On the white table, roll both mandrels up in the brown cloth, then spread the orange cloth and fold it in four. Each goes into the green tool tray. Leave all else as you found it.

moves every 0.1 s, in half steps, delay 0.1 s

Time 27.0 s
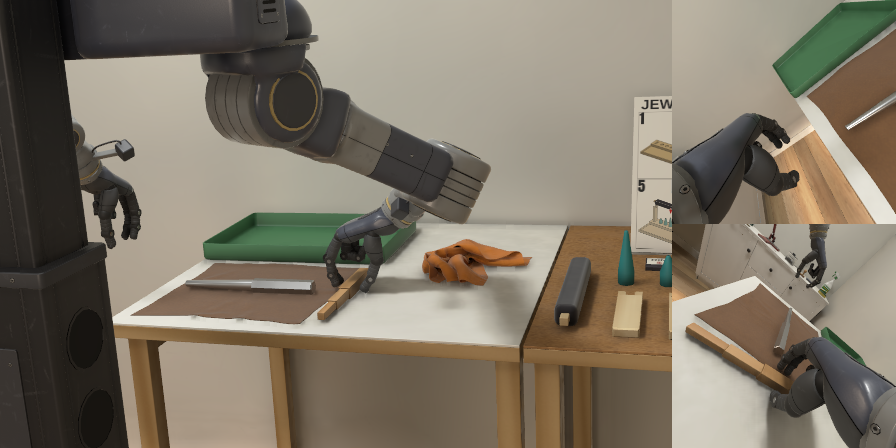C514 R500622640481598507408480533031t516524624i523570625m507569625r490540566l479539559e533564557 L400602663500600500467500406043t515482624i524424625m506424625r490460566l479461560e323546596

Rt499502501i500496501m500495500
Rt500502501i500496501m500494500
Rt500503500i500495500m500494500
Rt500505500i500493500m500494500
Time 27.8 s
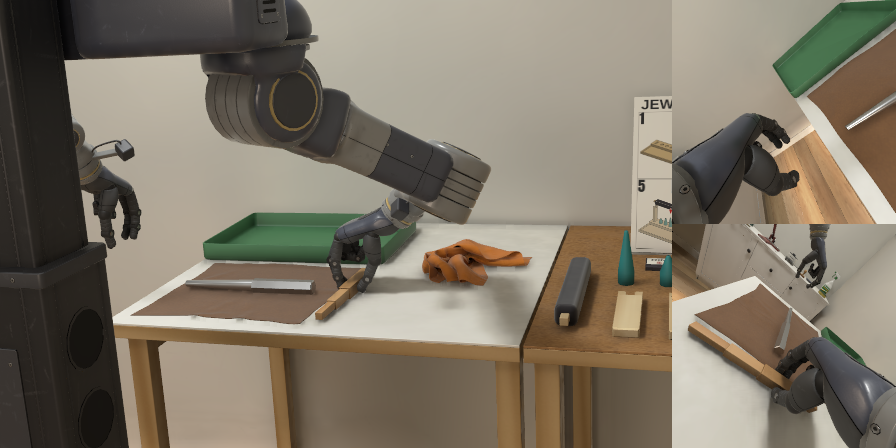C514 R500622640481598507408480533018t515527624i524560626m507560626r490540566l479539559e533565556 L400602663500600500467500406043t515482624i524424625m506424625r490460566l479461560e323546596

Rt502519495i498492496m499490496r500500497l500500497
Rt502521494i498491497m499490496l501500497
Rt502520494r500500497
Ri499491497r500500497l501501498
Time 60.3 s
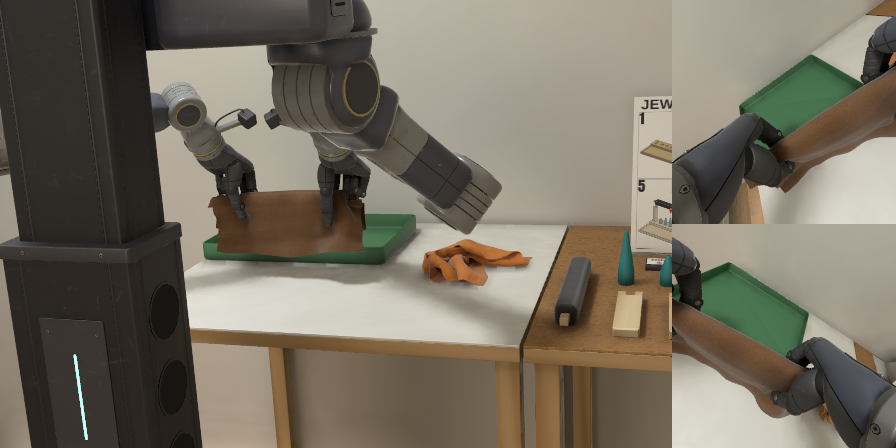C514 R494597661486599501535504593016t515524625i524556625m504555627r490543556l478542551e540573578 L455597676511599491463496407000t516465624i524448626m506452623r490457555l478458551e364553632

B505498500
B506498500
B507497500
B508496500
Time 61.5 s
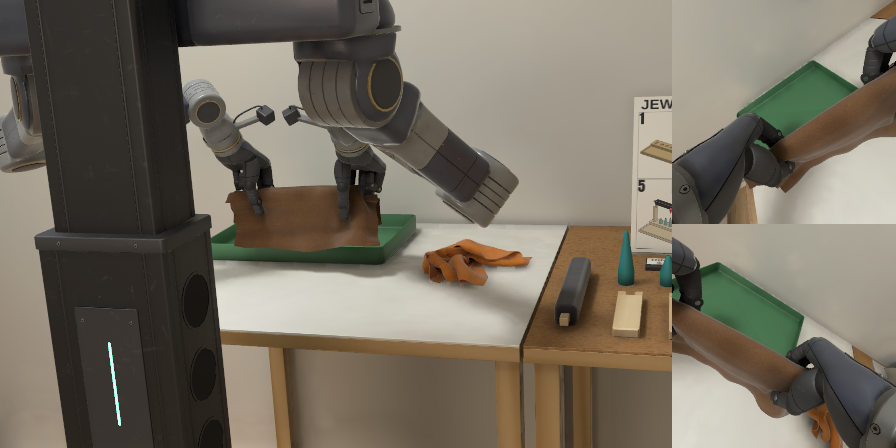C514 R502597669486599501535504593016t515524625i524556625m504555627r490543556l478542551e548573587 L462597684511599491463496407000t516465624i524448626m506452623r490457555l478458551e372553640

B509496500
B509496500
B509496500
B509496500
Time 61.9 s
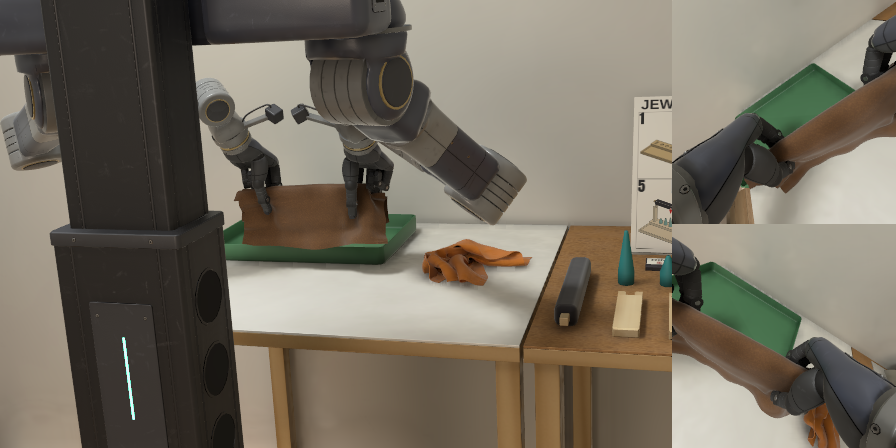C514 R505597672486599501535504593016t515524625i524556625m504555627r490543556l478542551e551573590 L465597687511599491463496407000t516465624i524448626m506452623r490457555l478458551e375553643

B508496500
B508496500
B507497500
B506498500
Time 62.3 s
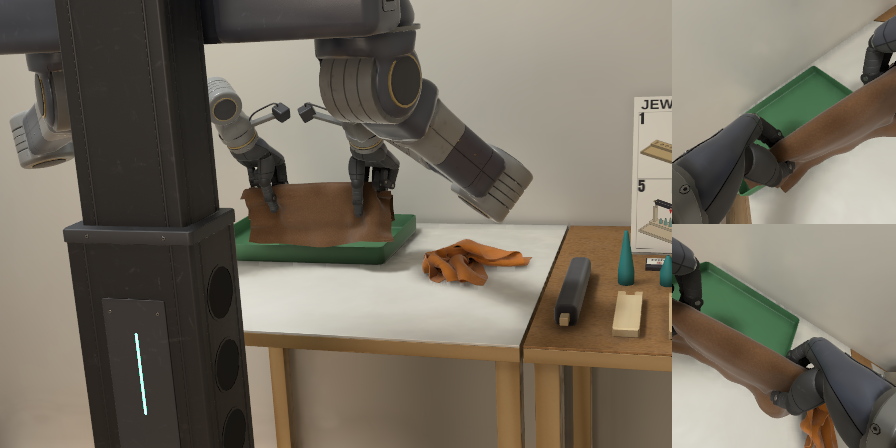C514 R508598675486599501535504593016t515524625i524556625m504555627r490543556l478542551e554573592 L468597690511599491463496407000t516465624i524448626m506452623r490457555l478458551e377553646

B505498500
B505498500
B504498500
B503498500
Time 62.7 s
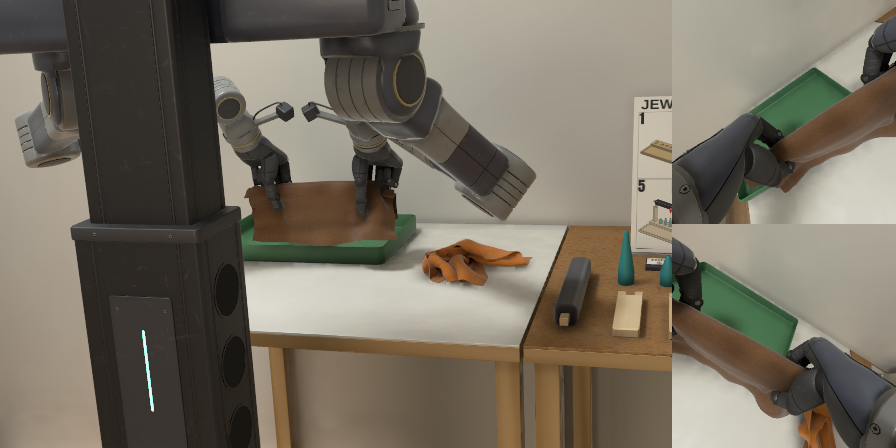C514 R509597677486599501535504593016t515524625i524556625m504555627r490543556l478542551e555573594 L470597692511599491463496407000t516465624i524448626m506452623r490457555l478458551e379553647

hold
B501500500
hold
B502499500
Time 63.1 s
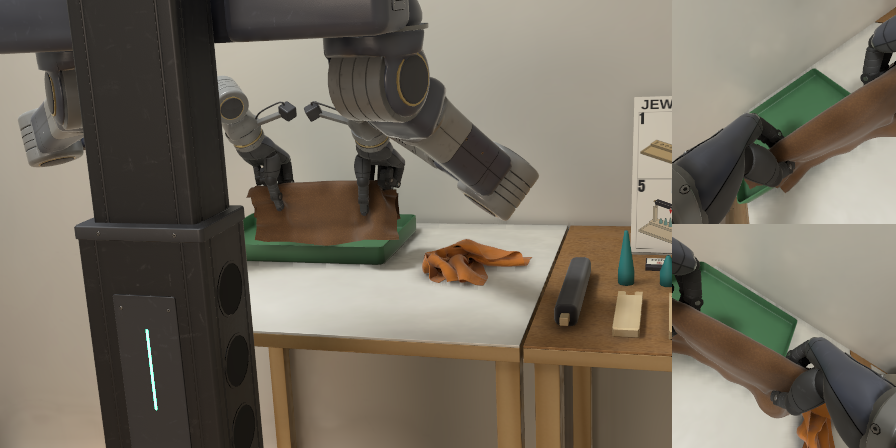C514 R510597677486599501535504593016t515524625i524556625m504555627r490543556l478542551e556573595 L470597692511599491463496407000t516465624i524448626m506452623r490457555l478458551e379553648

B503498500
B505498500
B506498500
B507497500
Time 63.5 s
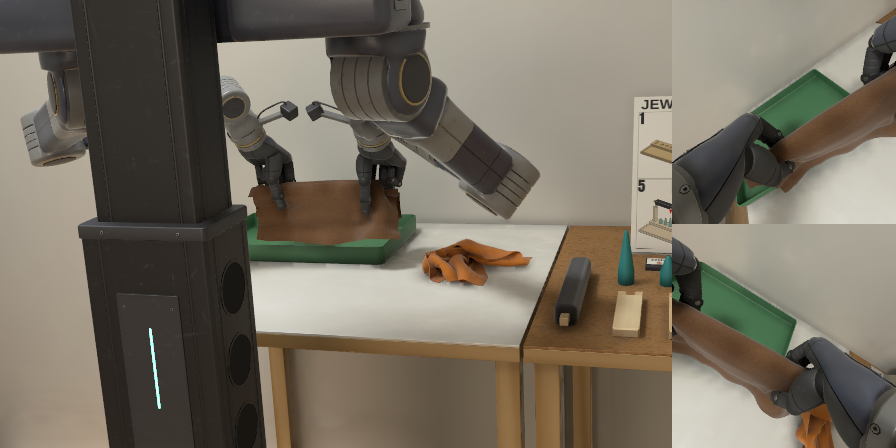C514 R511598678486599501535504593016t515524625i524556625m504555627r490543556l478542551e557573596 L472597694511599491463496407000t516465624i524448626m506452623r490457555l478458551e381553649

B508496500
B508496500
B509496500
B509496500
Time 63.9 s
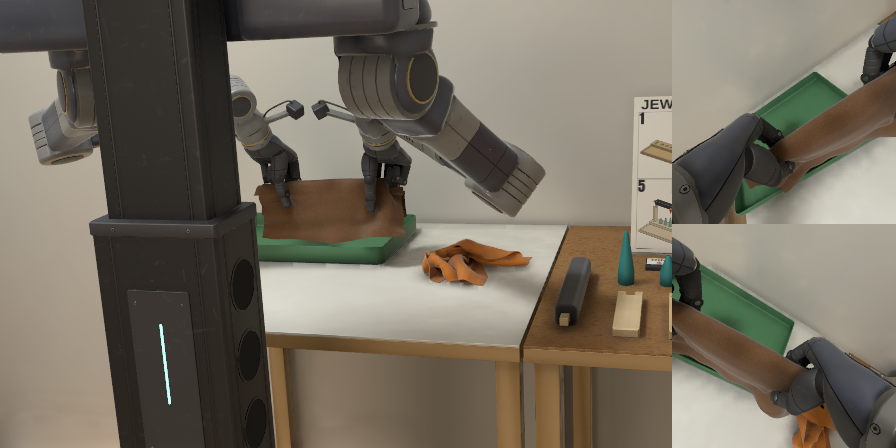C514 R514597681486599501535504593016t515524625i524556625m504555627r490543556l478542551e560573599 L474597697511599491463496407000t516465624i524448626m506452623r490457555l478458551e383553652

B509496500
B509496500
B509496500
B507496500
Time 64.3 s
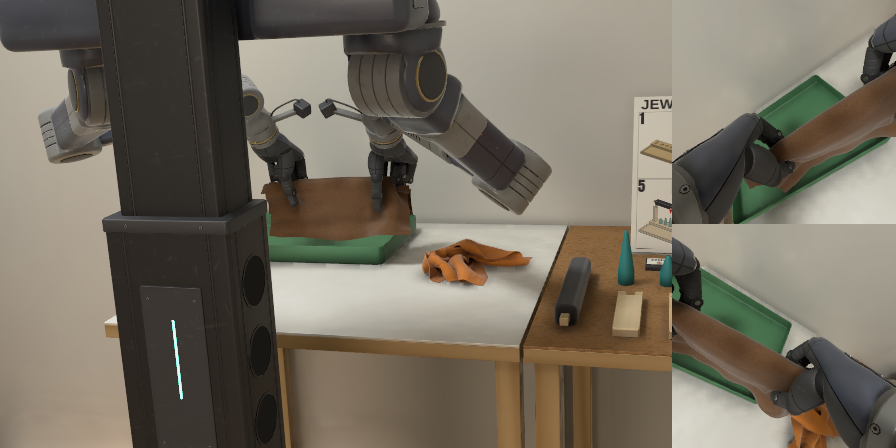C514 R517598685486599501535504593016t515524625i524556625m504555627r490543556l478542551e563573602 L478597700511599491463496407000t516465624i524448626m506452623r490457555l478458551e386553655

B506497500
B505498500
B504499500
hold
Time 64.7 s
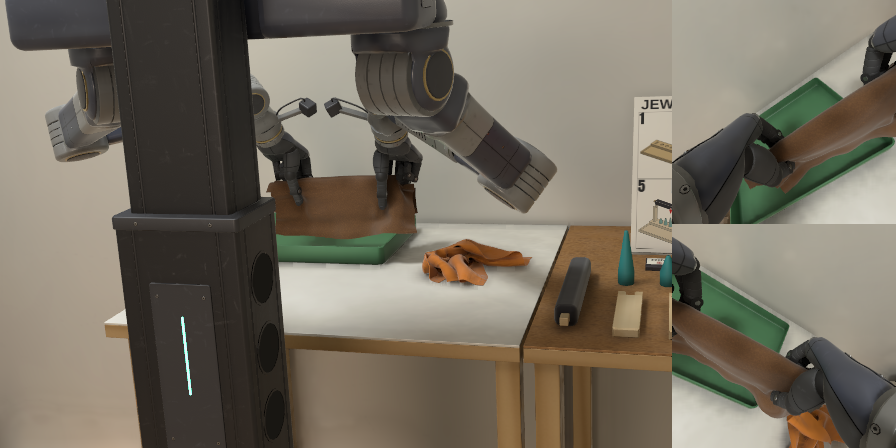C514 R519597686486599501535504593016t515524625i524556625m504555627r490543556l478542551e564573604 L479597702511599491463496407000t516465624i524448626m506452623r490457555l478458551e388553657

hold
hold
L500496496500500500500
hold
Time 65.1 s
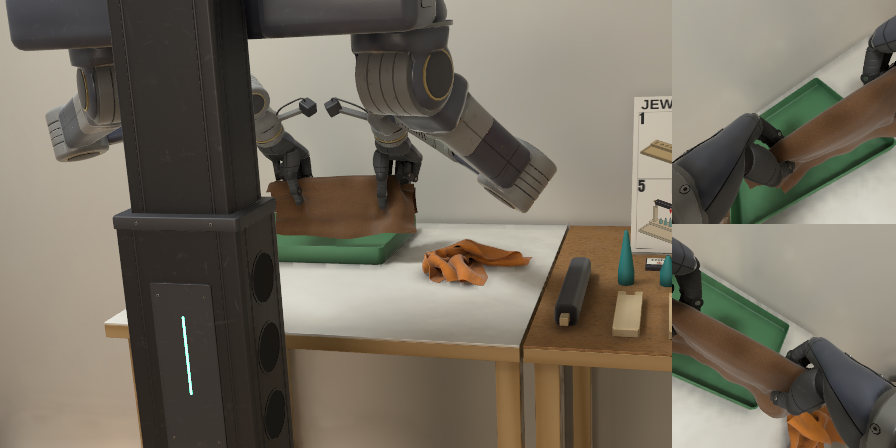C514 R519597686486599501535504593016t515524625i524556625m504555627r490543556l478542551e564573604 L479597702511599491463496407000t516465624i524448626m506452623r490457555l478458551e388553657

hold
hold
L500498498
hold
R483494517504500500500 L483494515504500498500
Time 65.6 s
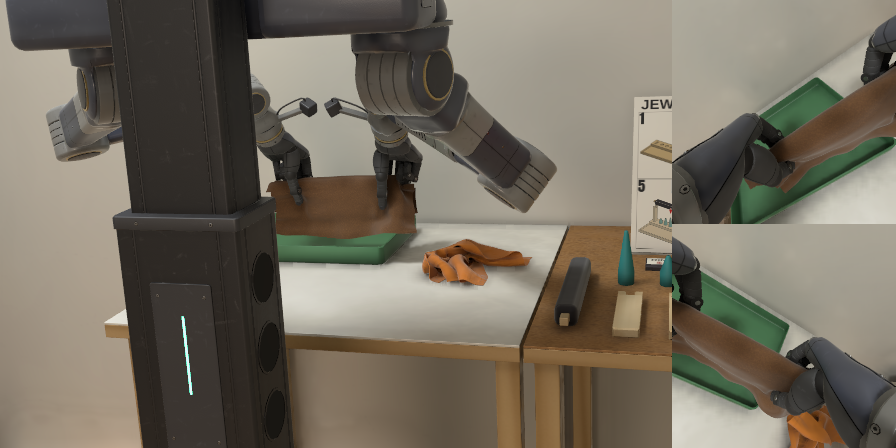C514 R519597686486599501535504593016t515524625i524556625m504555627r490543556l478542551e564573604 L479597702511599491464496407000t516465624i524448626m506452623r490457555l478458551e388553657

R457488547508498497500 L457488543508498495500
R442486566510496497500 L440488562510496493500
R443492570510496497500 L440492566510496493500e473498482
R449502572512498497500 L448502566510498495500e481500487
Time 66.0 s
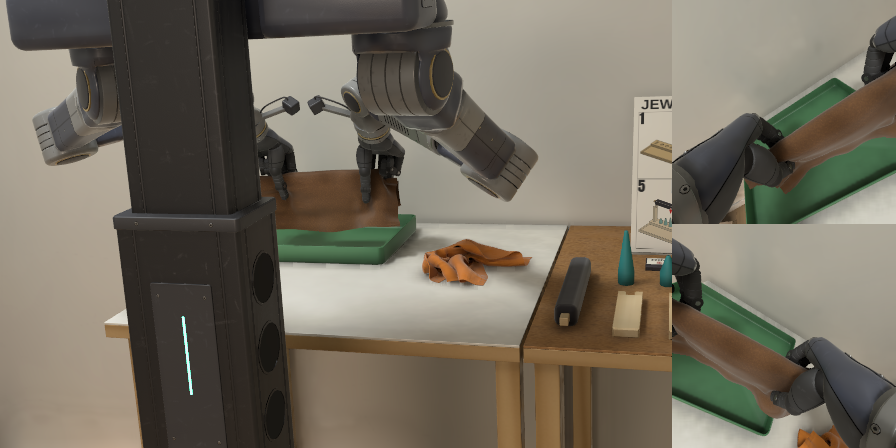C514 R507596702488599508533497594016t515524625i524556625m504555627r490543556l478542551e557569614 L467596716514599499466504406000t516465624i524448626m506452623r490456555l478458551e382553653

R457514573512498497500 L455512569512498495500e491508491
R468530558508498497500 L468528554
R482540535 L480540531504498498500
R493548509498500502500 L490548507498498500500
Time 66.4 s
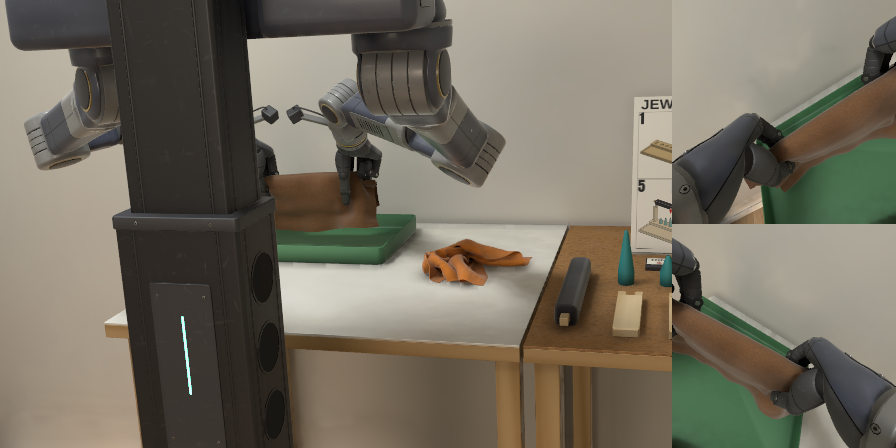C514 R501603713490599511532493595016t515524625i524556625m504555627r490543556l478542551e547566620 L460604727516599502468508406000t516465624i524448626m506452623r490456555l478458551e381556651

R497548490492500505500e492512497 L495548490492500503500
R496546476488500505500e498510496 L496544476488500505500
R491542463484500505500 L491540463484500505500
R487536457482500505500 L487534457482500505500e496502494
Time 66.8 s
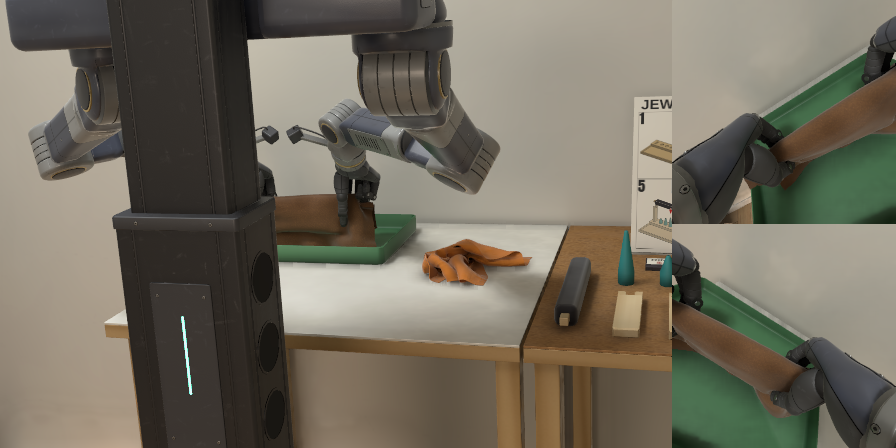C514 R499613708487599503532501595016t515524625i524556625m504555627r490543556l478542551e547570619 L459613722512599494468499405000t516465624i524448626m506452623r490456555l478458551e382560650

R487530459482500507500 L487528459482500505500e496498496
R489526463484500507500 L489526463484500505500
R492524468484500505500 L492524468484502503500
R494518476488500503500 L494516476488502503500
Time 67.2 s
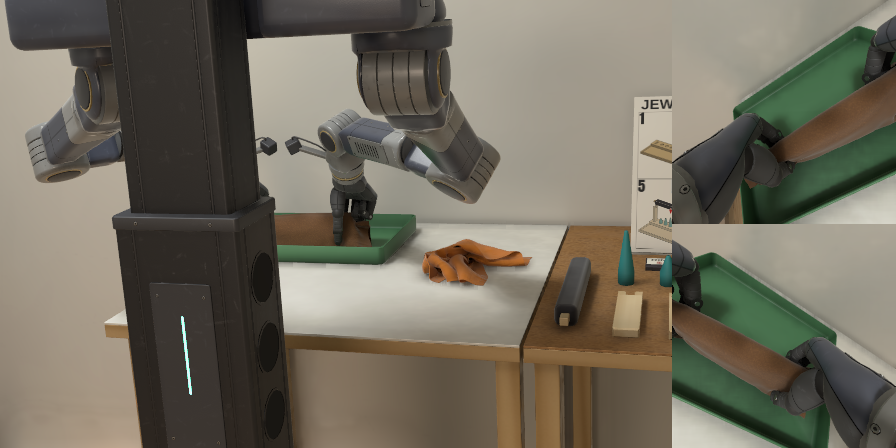C514 R497619700482598491531514594016t515524625i524556625m504555627r490543556l478542551e546572617 L456619714509598482467486407000t516465624i524448626m506452623r490456555l478458551e381560649

R497506488494500502500 L499504488494500502500
Rt502520495i499495498m501491495r500499501l500500501 L502498496t501486495i498507497m500501498r500501501l500500501
Rt501507498i500508500m501506498r500500503 Lt500500499i500493500m501488501r500500503l500500503
R502498498t500492500i501518501m501525501r500498508l501498504 Lt500514500i501479500m501475502r500502508l501502506
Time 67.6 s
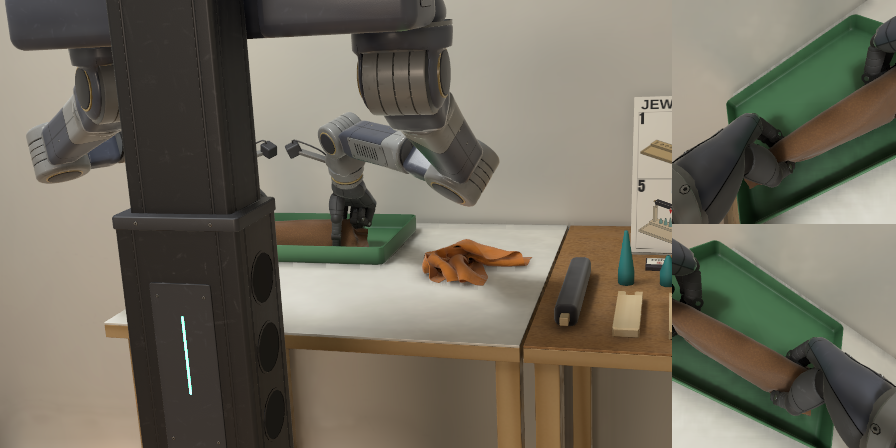C514 R496620699481598488531517593017t515528624i524561625m505559626r490543558l478542552e546572617 L456620713507598479468483407005t516466623i524445625m506446623r490457557l478459553e381560650

Rt500486500i500522500m501520499r500498508l501498507 Lt499518501i501474501m500479502r500503509l501502507
Rt500482500i499520499m501520498l501498506 Lt499519501i500481499m500482501
Ri499513498m501508498r500499503 Lt500510500i499490498l501501503
Rt500497499i500505499m500505499l500500502 Lt500503500i499498499m500494500r500500501l500500501
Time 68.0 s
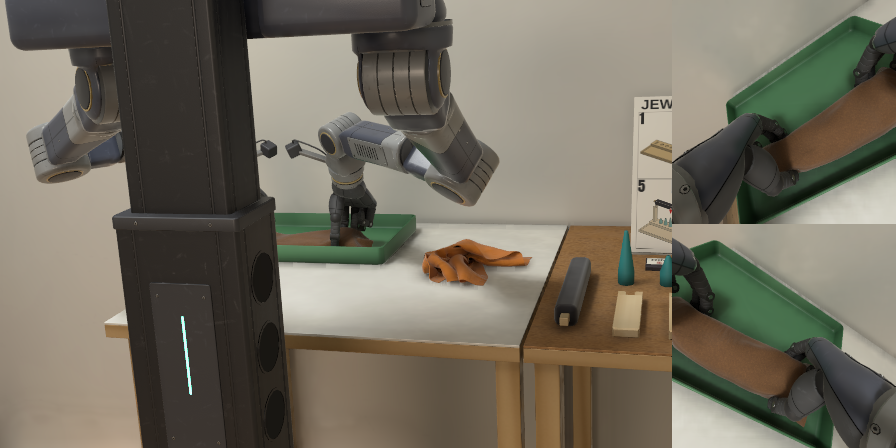C514 R496620699481598488531517593056t515511624i523583625m506581625r490541565l479539558e546572617 L456620713508598479468483407046t515485624i524422625m506425625r490460565l479461559e381560650

Rt500501500i500499500m500501500 Lt500499500m500498500r500500501
Ri500496501r500500501 Li500502501
Lt500499500
Li500501500
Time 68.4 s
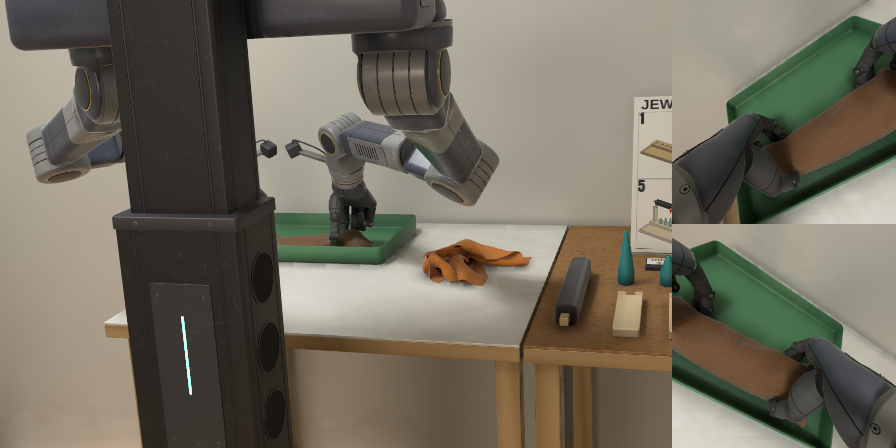C514 R496620699481598488531517593055t515512624i523581625m506582625r490540566l478539560e546572617 L456620713508598479468483407046t515484624i524423625m506422625r490460566l478461559e381560650

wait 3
R502492498
R504460498
R508430499t500504500i500496500m500496500
R512434499502492500500t500505500i500495500m500495500
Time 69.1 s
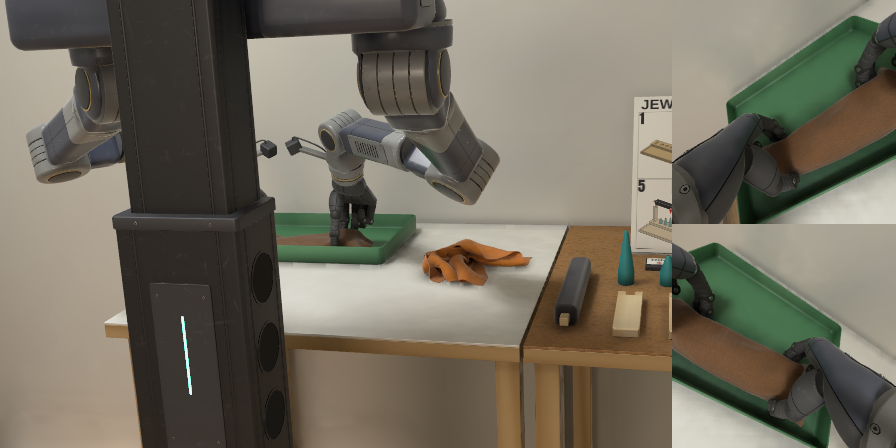C514 R497614699481598488531517593055t515512624i523581625m506582625r490540566l478539560e547570618 L456620713508598479468483407046t515484624i524423625m506422625r490460566l478461559e381560650

R514456497502480498500
R516472497504472498500t500506500i500497500r500500499l501500499e526488496
R520478499506466500500t500501500i500499500m500499500r501500500l501500500e530490492
R522482498506464500500t500506500i500497500m500497500r500500499l501500499
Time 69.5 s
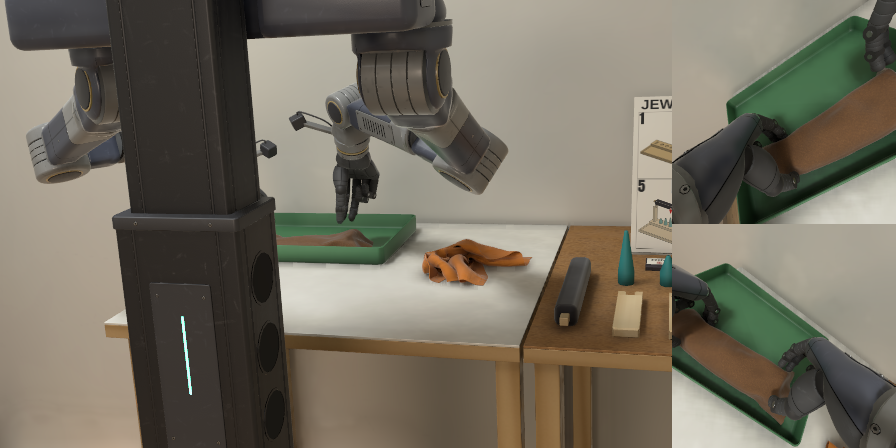C514 R500605699485598488513514598043t515518624i523576625m506577625r490540566l479539559e552568617 L456620713508598479468483407046t515484624i524423625m506422625r490460566l478461559e381560650

R522484496506464500500t500499500i500501500m500499500r500500501l500500501
R524486496506464500500
R526488498506462498500 L500494496
R528490498506462498500 L504464496
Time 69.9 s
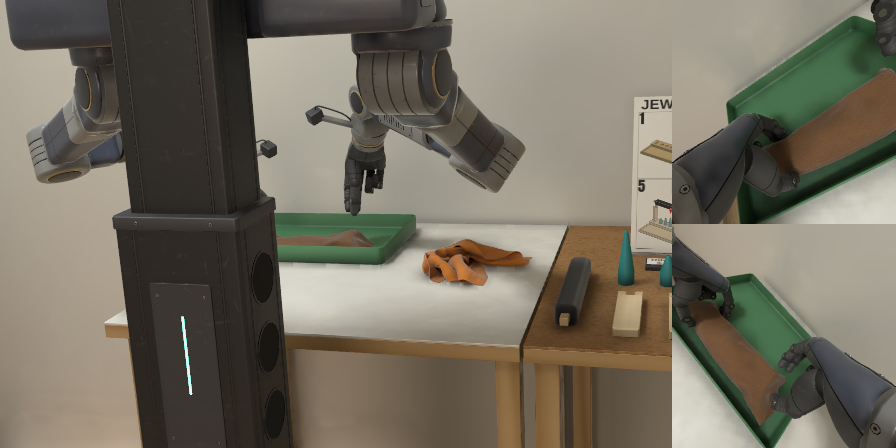C514 R505603699488599488489510599043t515518624i523576625m506576625r490540567l479539560e557567615 L456620713508598479468483407046t515484624i524423625m506422625r490460566l478461559e381560649

R528492498506464500500r500500499 L506434496t500496500i500503500m500504500e495466514
R530494498506464500500 L511434489502498502500t501493500m500503500r500500499
R528496498506464498500 L519450483502494502500t501486498i499507499m500506498r500500497l501500498
R528496498508464497500 L538464471504492502500t500498500i500501500m500501500r501500500l501500500
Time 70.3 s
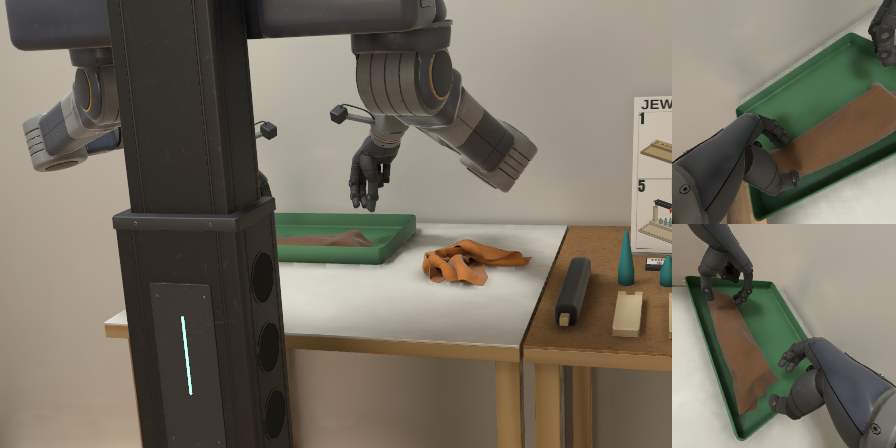C514 R511601699493599490462506592044t515518624i523577625m506576625r490540566l479539560e560567613 L457608712507598481469484406039t515479624i524426625m506425625r490460566l478461559e380554652

R528498498506462500500 L557472460506490504500t499503500r500500501
R530498496506462500500e510488501 L576476447506488504500e542490531
R532498496506464498500 L588480438506488504500e557490538
R534500498506464498500 L592486434508488505500e571496539
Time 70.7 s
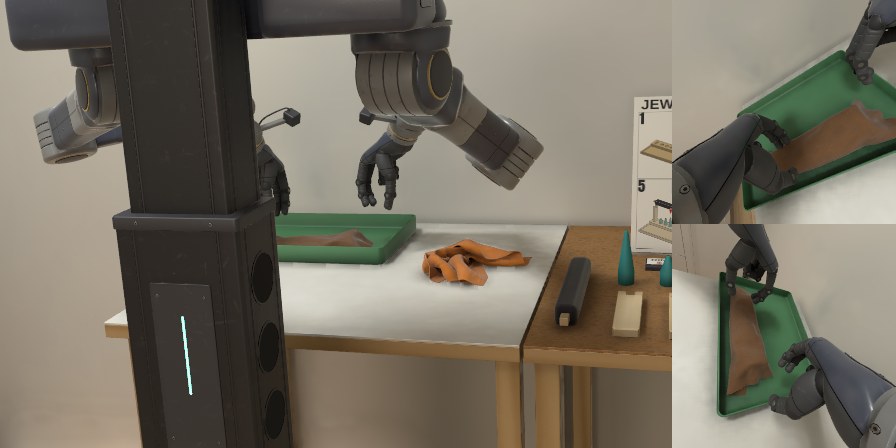C514 R517601699496600493438503579044t515518624i523577625m506576625r490540566l479539560e563565612 L471603702507599485477487404038t515479624i524426625m506426625r490460566l479461559e388552658

R532500498506464500500 L590490436508488505500e585500538
R530498498508462499500 L588494438506488504500e591500534
R530498496506462498500 L586498438506488504500e596502527
R526498496506464498500 L588498436506488504500e608498523
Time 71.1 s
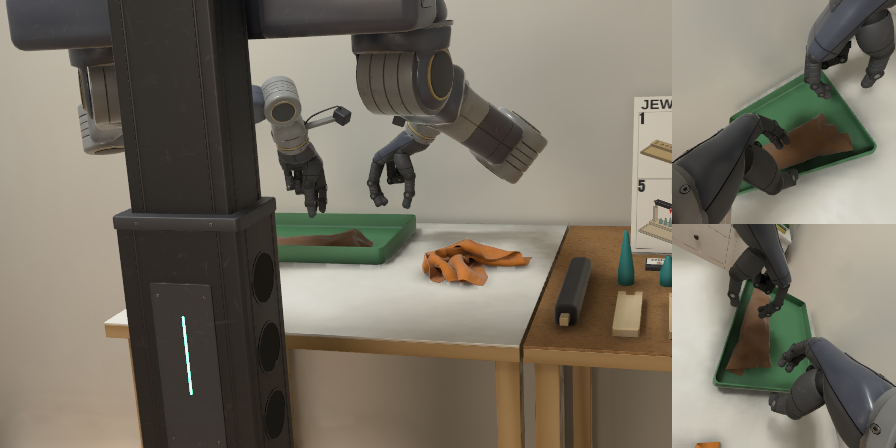C514 R524601699498600497419500559044t515518624i523577625m506576625r490540566l479539560e563562614 L490601689504600491486492401038t515480624i524426625m506426625r490460566l479461559e408552665

R522504496506468498500 L590498436506488504500
R520528499504482498500 L588498438506488504500
R518548499 L578500442506488504500
R508538497500500500500 L561502454506490504500e588496490
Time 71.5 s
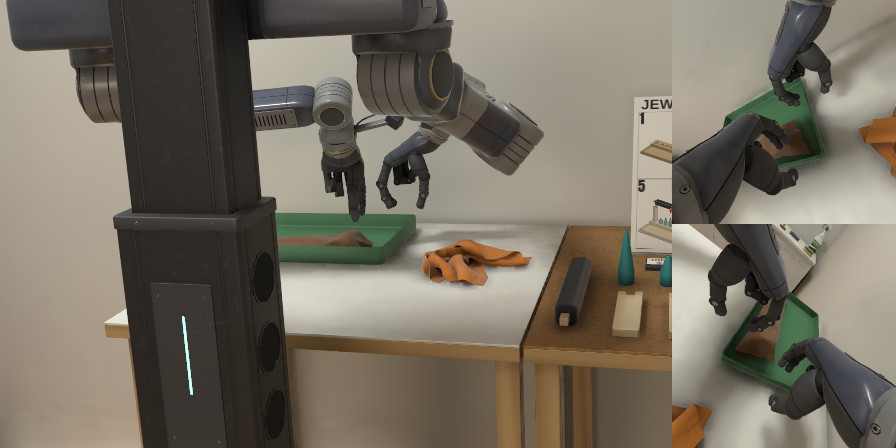C514 R529605699500600500410500543044t515518624i523577625m506576625r490540566l479539560e561562615 L509601676502600496495497400038t515480624i524426625m506426625r490460566l479461559e432553666

L542506467506492504500
R498500496 L525528480504494502500
L513548489
L504536496
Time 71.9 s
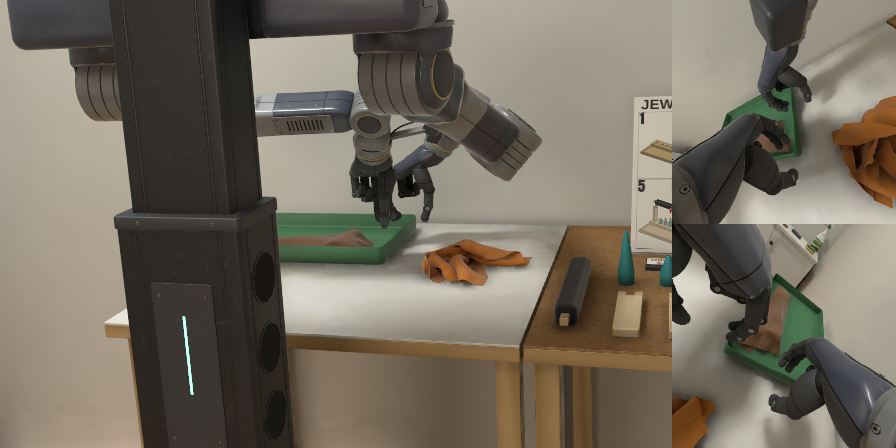C514 R530609699500600500410500543044t515518624i523577625m506576625r490540566l479539560e561563615 L517605670499600500501500400038t515480624i524426625m506426625r490460566l479461559e442555663

R498498500
hold
hold
L500498498
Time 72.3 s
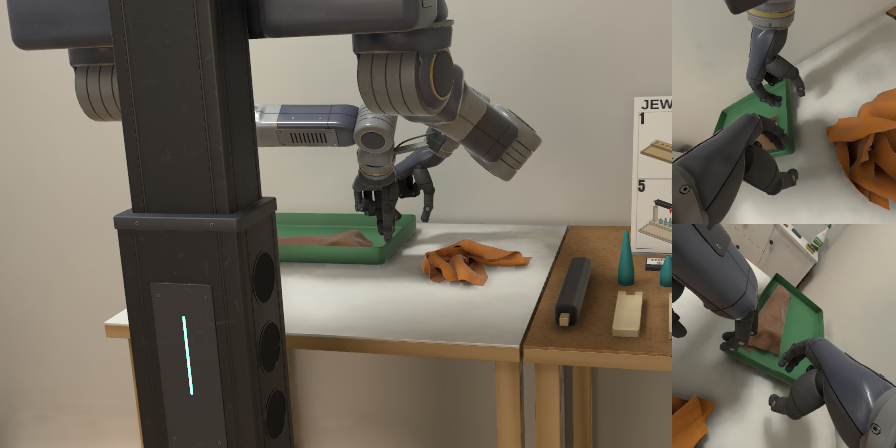C514 R530609699500600500410500543044t515518624i523577625m506576625r490540566l479539560e561563615 L517609670500600500501500400038t515480624i524426625m506426625r490460566l479461559e442556662

hold
B500500496
B501500484
B501500467
B502500451
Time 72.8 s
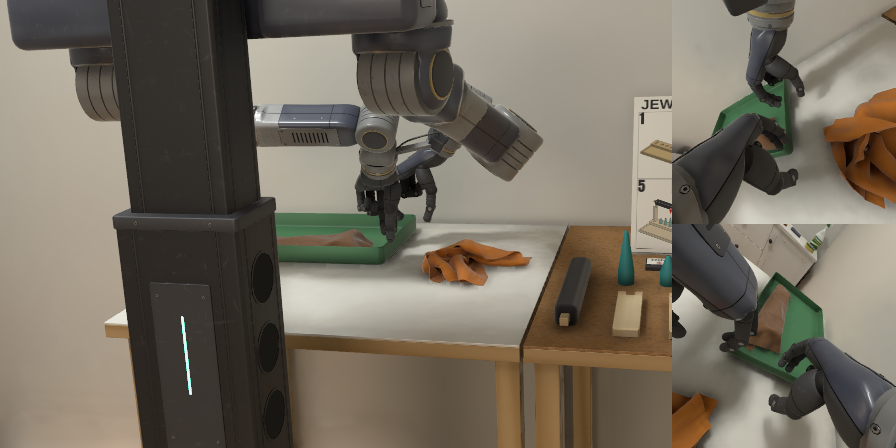C514 R534609697500600500411500546044t515518624i523577625m506576625r490540566l479539560e564563610 L521608668500600500498500400038t515480624i524426625m506426625r490460566l479461559e447556664

B502500440
B502500435
B502500436
B502500442
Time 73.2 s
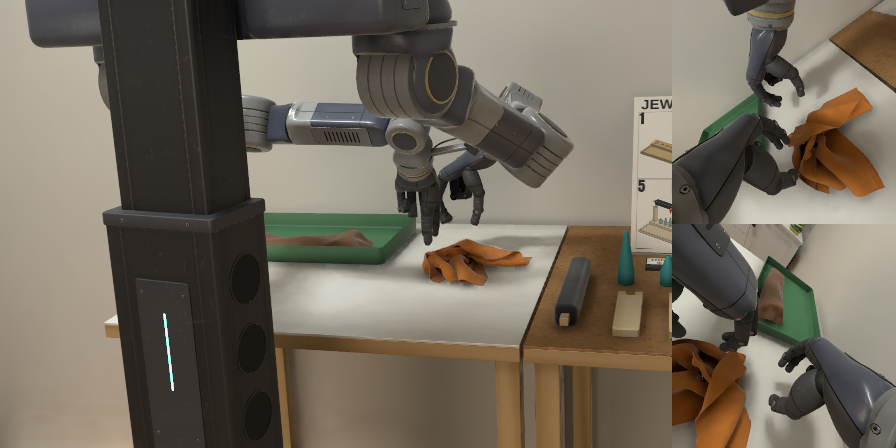C514 R562609681500600500423500563044t515518624i523577625m506576625r490540566l479539560e572563592 L543609655500600500478500403038t515480624i524426625m506426625r490460566l479461559e468556666

B502500452
B501500467
B500500485
hold
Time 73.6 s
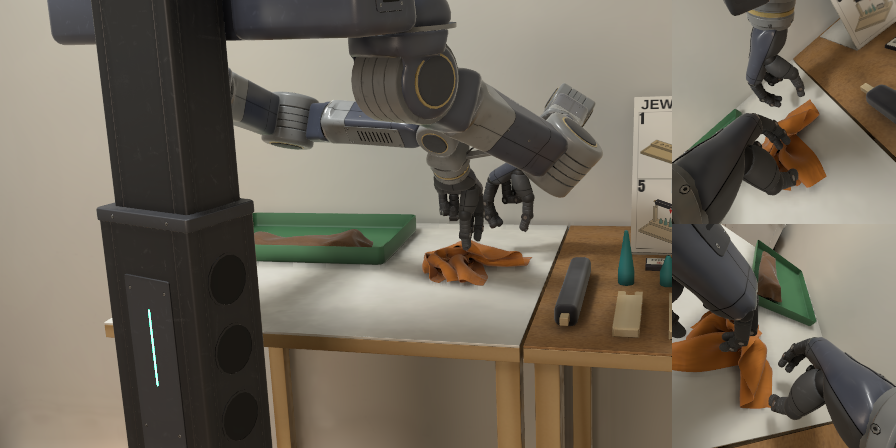C514 R575609671500600500430500571044t515518624i523577625m506576625r490540566l479539560e575563581 L553609647500600500468500405038t515480624i524426625m506426625r490460566l479461559e479556666

hold
hold
hold
hold
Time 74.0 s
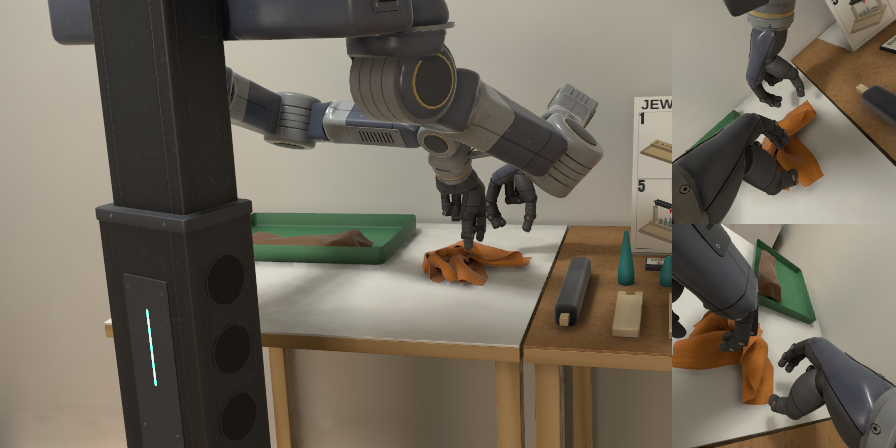C514 R574609671500600500429500571044t515518624i523577625m506576625r490540566l479539560e575563581 L552609647500600500468500405038t515480624i524426625m506426625r490460566l479461559e479556666

R502526496 L502526496
R504552494 L504554496
R502558494 L502560496
R500548496 L500548498500502500500
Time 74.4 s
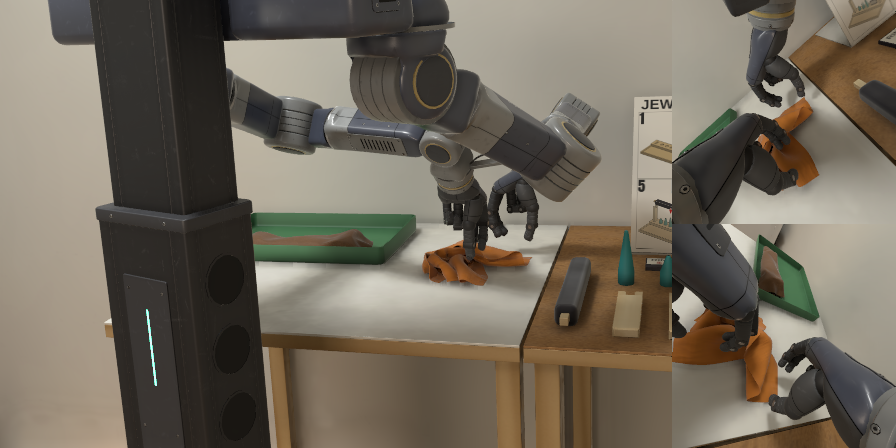C514 R575616670500600500429500571044t515518624i523577625m506576625r490540566l479539560e573566581 L553616647500600500468500405038t515480624i524426625m506426625r490460566l479461559e479560663

R500536498 L500538498e498510496
R498528498 L498530498
R498516498 L498516498
hold
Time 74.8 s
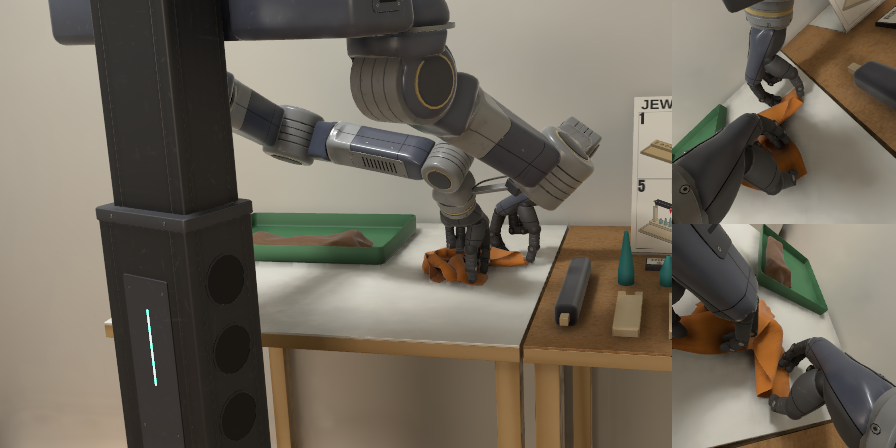C514 R575623670500600501429499571043t515517624i523576625m506575625r490540566l479539560e571567582 L553623646500600500467500406038t515480624i524426625m506426625r490460566l479461559e479562663

Rm500501501
Ri501500500 Lt501501501
Rt500504500i501496500m500497501 Lt501497500i500503500m500504500
Rt500505500m500496500 Lt501496500i500504500
Ri500496500m500495500 Li500504500m500505500
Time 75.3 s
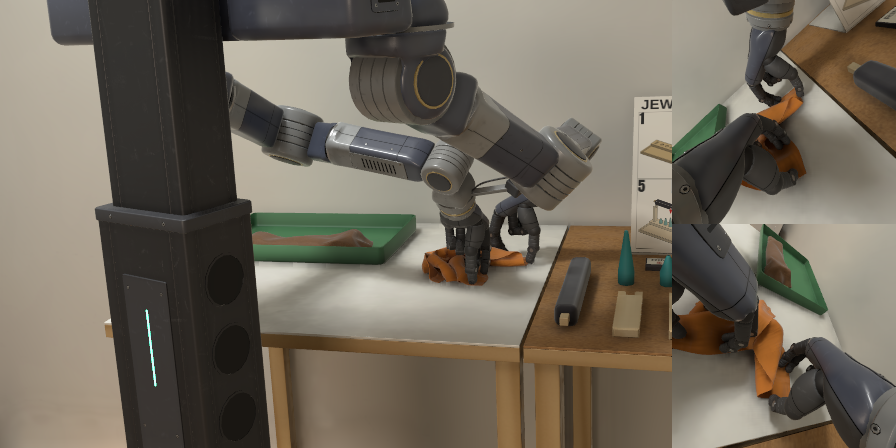C514 R575623670500600501429499571041t515518624i524574625m506574625r490540566l479539560e571567582 L554623646500600500467500406036t515479624i524427625m506428625r490460566l479461559e479562663

Rt500505500i500496500m500495500 Lt500496500i500504500m500504500
Ri500496500m500496500 L498504500500500500500i500504500m500504500
R498508498t500505500i500496500m500496500 Lt500497500i500504500m500504500
Rt500505500i500496500m500496500 L498506500t500496500i500504500m500504500
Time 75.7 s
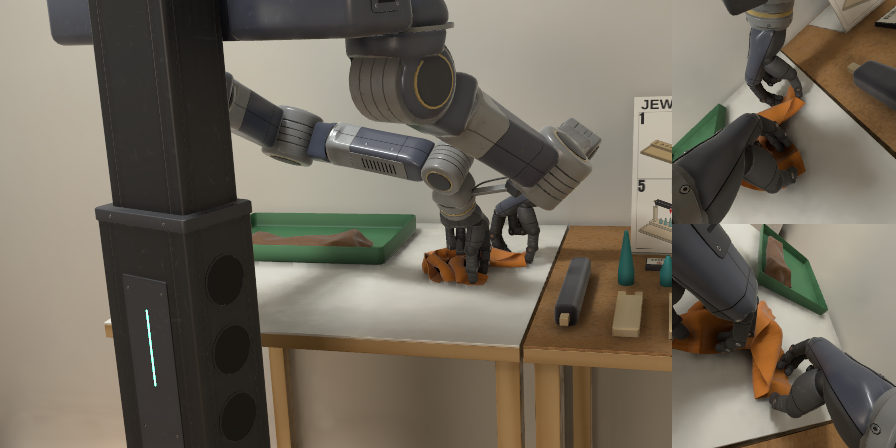C514 R575623670500600500429500571033t515521625i524569625m506568625r490540566l479539560e571567582 L554623646500600500467500406028t514476624i524433625m506434625r490460566l479461559e479562663

Rt500506500i500496501m500496501 Li500504500m500504500
Ri500496500m500496500 L496506500t501496500i500504500m500504500
Rt500507499i500495500m500495500 Lt501496500i500504500m500504500
Rt500506500i500494500m500495500 Lt501496500i500504500m500504500
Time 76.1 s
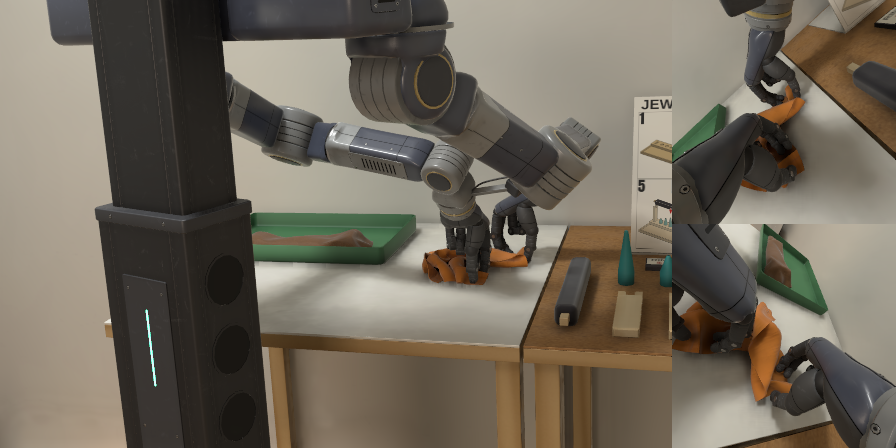C514 R575623671500600501429500571024t515525625i524564625m506563625r490540566l479539560e571567582 L554623646500600500467500406020t515473624i524438625m506439625r490460566l479461559e478562663

R500508496m500496500 Lt500496500i500504500m500504500
Rt500505500i500495500m500496500 Lt500496500i500504500m500504500
Rt500507499i500495500m500495500 Lt500496500i500504500m500504500
Rt500507499i500495500 Lt500496500i500504500m500504500
